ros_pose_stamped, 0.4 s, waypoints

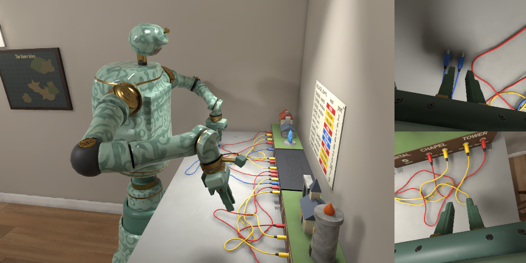R 464 -412 162, 35 -1 -94, -1 -100 0, 24. L 331 319 58, 3 12 -99, 96 -28 0, 21. Base. Camera 518 -1057 641, -20 91 -36, 98 20 -5
right_pose: {position: {x: 0.4637, y: -0.4117, z: 0.1623}, orientation: {x: 0.984, y: -0.003, z: 0.178, w: 0.003}}
right_gripper: {position: 0.0237}
left_pose: {position: {x: 0.3309, y: 0.3188, z: 0.0581}, orientation: {x: -0.798, y: -0.600, z: -0.048, w: 0.037}}
left_gripper: {position: 0.0212}
base: {forward: 0.0000, left: 0.0000, turn_left: 0.000}

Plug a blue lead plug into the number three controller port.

right_pose: {position: {x: 0.4638, y: -0.4116, z: 0.1622}, orientation: {x: 0.984, y: -0.003, z: 0.177, w: 0.003}}
left_pose: {position: {x: 0.3338, y: 0.3254, z: 0.0145}, orientation: {x: -0.793, y: -0.607, z: -0.046, w: 0.034}}
base: {forward: -0.0001, left: 0.0000, turn_left: 0.000}
